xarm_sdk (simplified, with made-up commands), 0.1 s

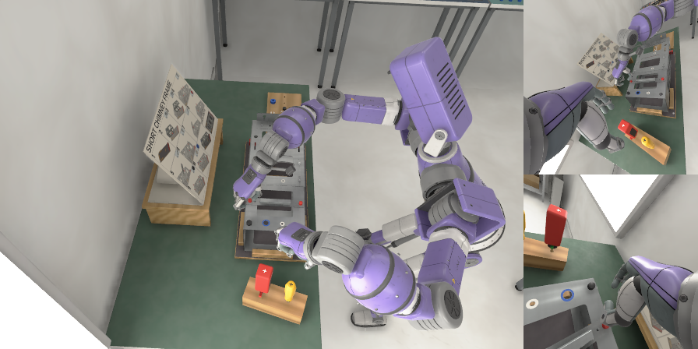R 632 92 200, 2 -1 -100, 72 69 1, 15, tips 17 25 108, 18 68 107, 6 44 74, -10 40 66. L 498 353 393, 0 0 -100, -68 73 0, 60, tips 15 -9 124, 24 -84 125, 6 -84 125, -10 -40 66. Base. Camera 580 769 1211, 1 -62 -78, -100 -5 3
right.set_servo_cartesian([632.1, 92.3, 200.1, 179.7, 1.4, 133.7])
right.set_gripper_position(136)
right.move_thumb(17.0, 25.2, 107.8)
right.move_index(17.7, 67.6, 107.3)
right.move_middle(6.1, 43.5, 74.1)
right.move_ring(-9.8, 40.0, 65.9)
left.set_servo_cartesian([497.6, 352.9, 393.4, -179.9, -0.1, -137.1])
left.set_gripper_position(531)
left.move_thumb(15.1, -9.3, 124.4)
left.move_index(23.6, -84.1, 125.5)
left.move_middle(6.4, -84.5, 125.3)
left.move_ring(-9.7, -40.0, 66.1)
base.move(0.0, 0.0, 0.0)

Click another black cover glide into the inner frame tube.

right.set_servo_cartesian([623.0, 41.4, 209.1, 179.7, 2.8, 132.7])
right.set_gripper_position(127)
right.move_thumb(16.8, 26.0, 107.3)
right.move_index(17.7, 67.6, 107.2)
right.move_middle(6.1, 43.5, 74.2)
right.move_ring(-9.8, 40.0, 66.0)
left.set_servo_cartesian([497.9, 353.1, 392.9, -179.9, -0.1, -137.1])
left.set_gripper_position(534)
left.move_index(23.6, -83.9, 125.5)
left.move_middle(6.3, -84.6, 125.4)
left.move_ring(-9.7, -40.0, 66.2)
base.move(0.2, 0.0, 0.0)
